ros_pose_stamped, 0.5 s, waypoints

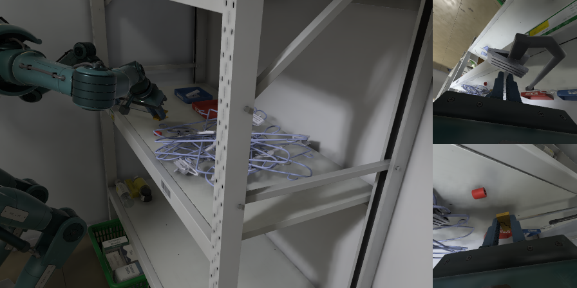R 447 -319 55, 59 15 -79, -24 97 1, 23. L 419 -114 54, 14 -60 -79, 97 22 0, 7. Base. Camera -322 -1239 507, 69 59 -42, 67 -75 5
right_pose: {position: {x: 0.4471, y: -0.3194, z: 0.0551}, orientation: {x: -0.111, y: 0.940, z: 0.043, w: 0.320}}
right_gripper: {position: 0.0232}
left_pose: {position: {x: 0.4195, y: -0.1137, z: 0.0539}, orientation: {x: 0.588, y: 0.740, z: -0.203, w: 0.256}}
left_gripper: {position: 0.0072}
base: {forward: 0.0000, left: 0.0000, turn_left: 0.000}

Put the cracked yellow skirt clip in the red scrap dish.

right_pose: {position: {x: 0.4826, y: -0.3594, z: 0.0851}, orientation: {x: -0.055, y: 0.941, z: 0.020, w: 0.333}}
right_gripper: {position: 0.0000}
left_pose: {position: {x: 0.4194, y: -0.1130, z: 0.0544}, orientation: {x: 0.589, y: 0.740, z: -0.202, w: 0.255}}
left_gripper: {position: 0.0000}
base: {forward: -0.0002, left: -0.0002, turn_left: 0.000}
